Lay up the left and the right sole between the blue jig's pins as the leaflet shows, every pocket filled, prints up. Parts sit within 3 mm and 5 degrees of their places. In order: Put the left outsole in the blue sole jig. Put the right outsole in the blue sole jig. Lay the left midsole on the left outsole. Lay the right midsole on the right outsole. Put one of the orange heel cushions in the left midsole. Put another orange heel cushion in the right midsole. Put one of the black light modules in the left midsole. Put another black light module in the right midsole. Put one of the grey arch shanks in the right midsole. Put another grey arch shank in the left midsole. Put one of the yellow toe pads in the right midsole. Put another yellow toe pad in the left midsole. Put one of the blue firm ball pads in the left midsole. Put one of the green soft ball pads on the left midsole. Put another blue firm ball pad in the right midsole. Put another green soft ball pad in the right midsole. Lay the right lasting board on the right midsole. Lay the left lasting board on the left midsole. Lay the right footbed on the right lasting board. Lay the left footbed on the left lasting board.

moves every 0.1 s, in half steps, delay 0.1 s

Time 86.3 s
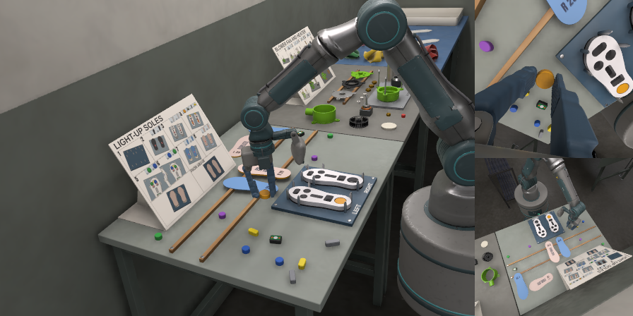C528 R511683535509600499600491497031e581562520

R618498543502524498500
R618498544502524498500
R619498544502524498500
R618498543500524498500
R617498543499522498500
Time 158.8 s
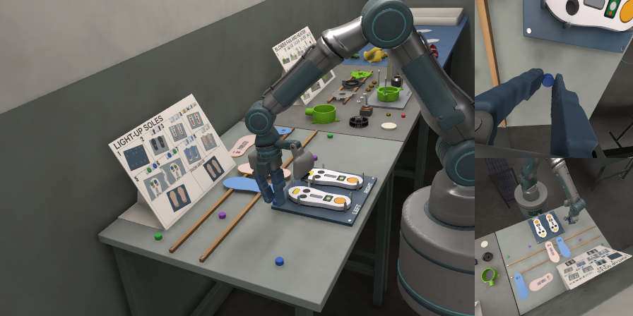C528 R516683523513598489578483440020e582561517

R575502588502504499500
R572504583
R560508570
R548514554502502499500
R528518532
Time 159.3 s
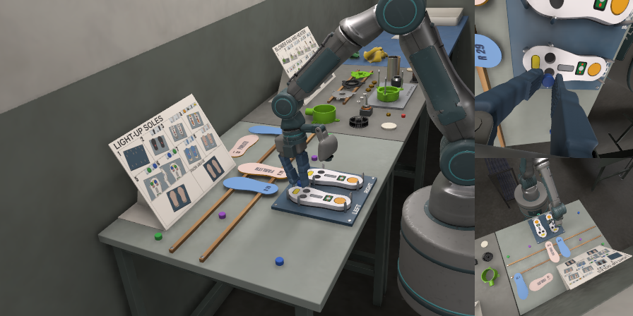C528 R535684546513598489577483439020e593557526

R512520511
R503512500
hold
hold
R503498500
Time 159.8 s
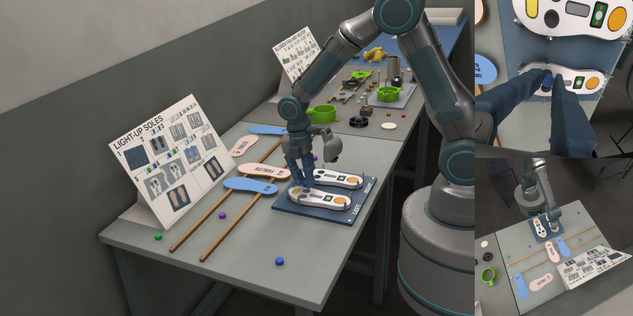C528 R539688550514598489576482438020e592558528

hold
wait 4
R502498499499500498500
R502502499496500495500
R502506499495500494500
R502506499
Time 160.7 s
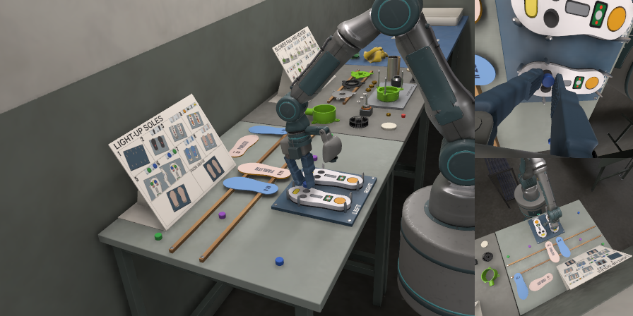C528 R539689550516598487576480438020e591559529

R502506499
R503506500
R503508500
R503508500
R502508499
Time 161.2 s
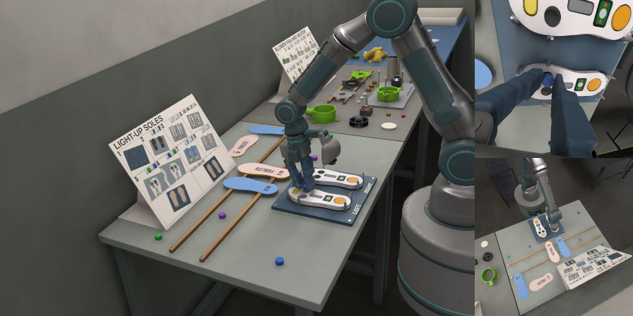C528 R539691550517598487576478438020e588560530

R502506499
R502504499
hold
hold
R504498499
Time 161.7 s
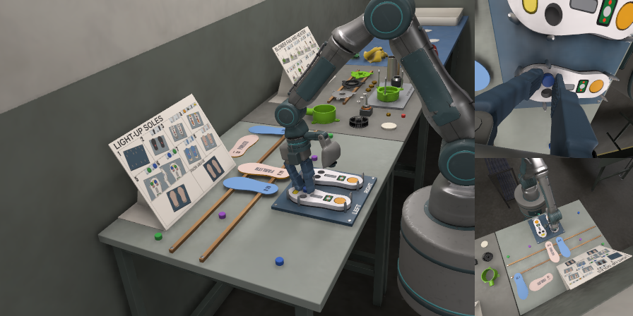C528 R539693549517598487576478438020e587561530

R504496499500500500510
R504494499500500500507
hold
hold
R502498499
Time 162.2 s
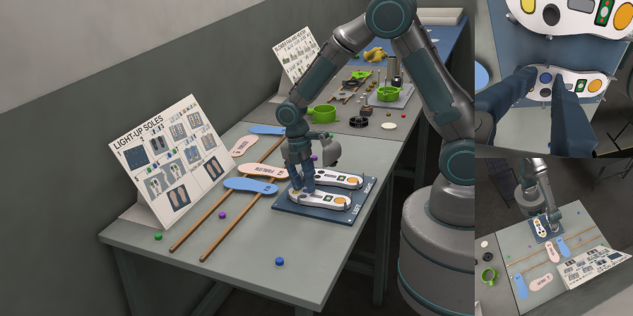C528 R539693549517598487576478438027e588560530

hold
hold
hold
R503472500
R504446505
R514446530501498502500
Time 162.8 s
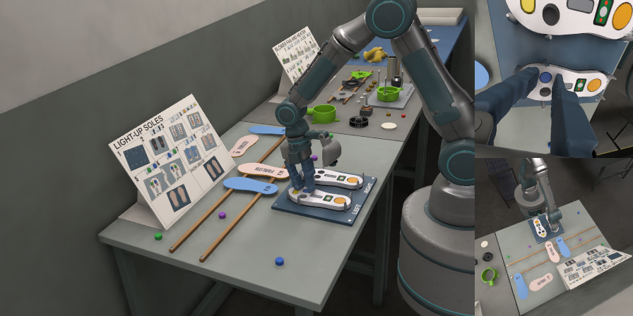C528 R539691549517598486576478438027e589560529

R524464561
R534480593500496500500
R541488616
R545494622502496499500
R544496622503496500500
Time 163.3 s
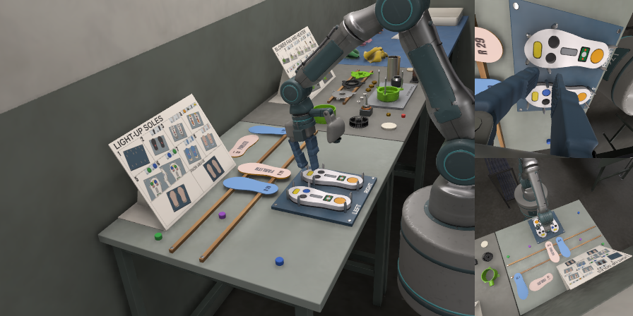C528 R546682568516598487577479440027e596558535

R543498623503494500500
R545498624503494500500
R544498624503496500500
R544498623504496499500
R545500622504496499500
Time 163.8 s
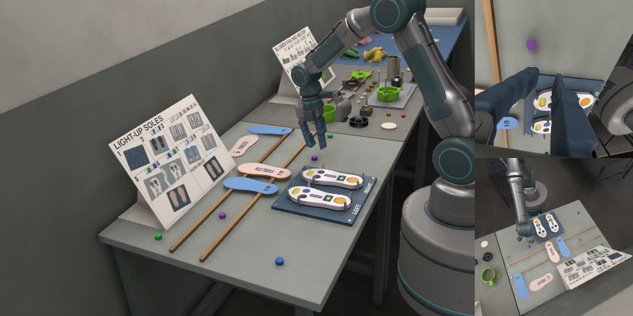C528 R557681602516598487580480443027e598563550

R543500621503496500500
R542498621503494501500
R544500622503494501500
R542510618504496499500
R539524608504496500500
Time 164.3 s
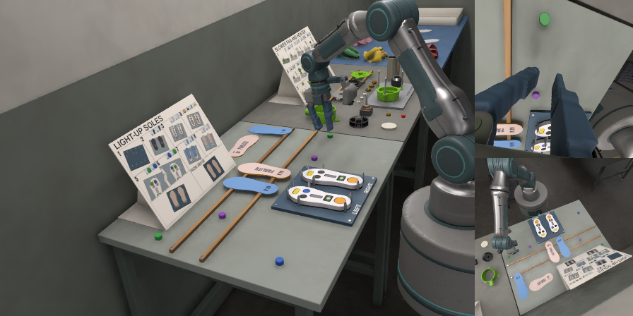C528 R569682636515598489583481447027e600574569

R529542583
R518552555503498501500
R508544528
R502530508
R500514500
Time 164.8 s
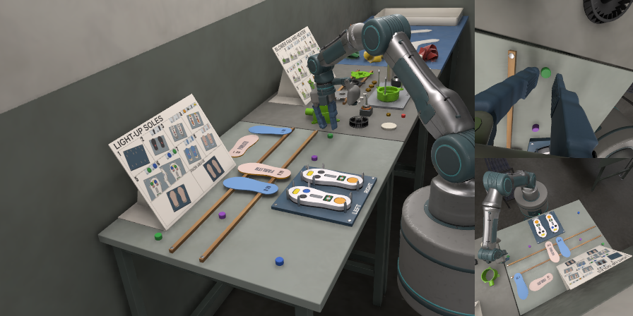C528 R576692656515598490584482448027e601587583

hold
hold
hold
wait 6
R500498496
R499498494
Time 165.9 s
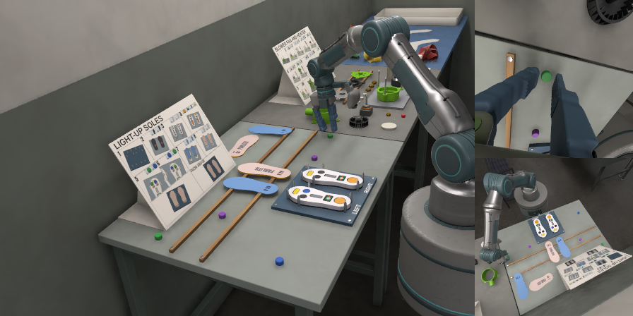C528 R576695656515598491584482448027e600588584

hold
hold
R499496498
hold
R501498497
R500504496
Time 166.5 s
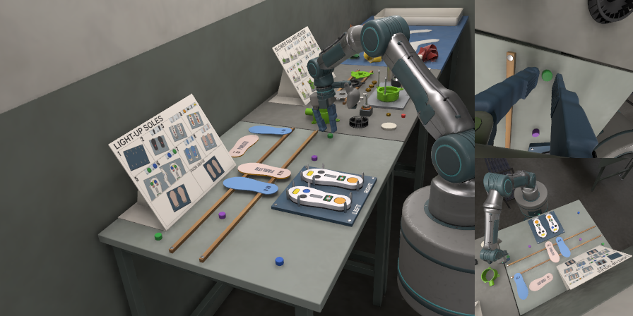C528 R575695656515598491584482448027e600588583

R499510494
R499516494
R500518496
R501516497
R501510497
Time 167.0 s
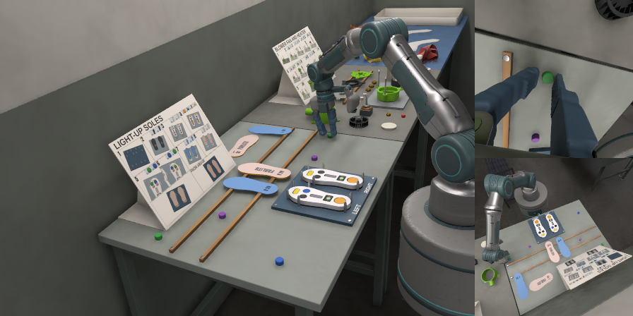C528 R575699655515598491584482448027e600589584

hold
R499498498
R499498498500500500490
hold
hold
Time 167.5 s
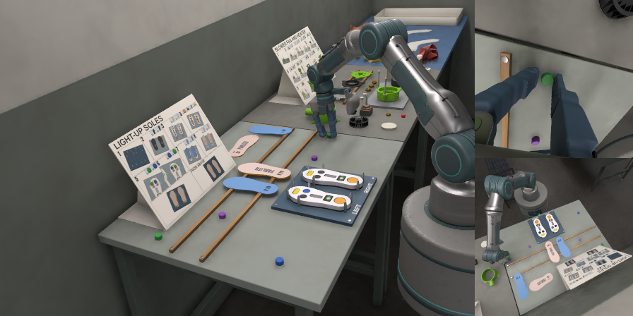C528 R575700655515598490584482448027e599590585

hold
R501496497
hold
R501496497500500500496
hold
hold
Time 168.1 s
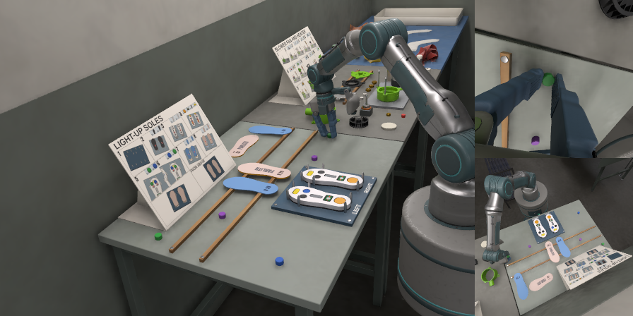C528 R575700655515598490584482449020e599590585

R501472497
R500444496
R496430482
R489436462500498500500
R475448429
